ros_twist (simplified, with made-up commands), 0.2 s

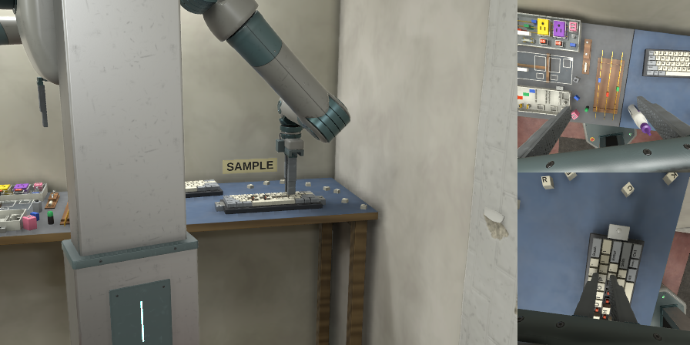R 345 -629 847, 0 0 -100, -97 26 0, 21. L 569 -18 1073, 0 0 -100, 0 -100 0, 128. Base. Camera -1197 268 1334, 87 -44 -24, -45 -89 0

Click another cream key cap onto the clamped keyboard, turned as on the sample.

right_twist: {linear: {x: -0.022, y: 0.008, z: -0.031}, angular: {x: 0.00, y: 0.00, z: 0.00}}
right_gripper: {position: 0.021}
left_twist: {linear: {x: 0.000, y: 0.000, z: 0.000}, angular: {x: 0.00, y: 0.00, z: 0.00}}
left_gripper: {position: 0.128}
cmd_vel: {linear: {x: 0.000, y: 0.000}, angular: {z: 0.00}}
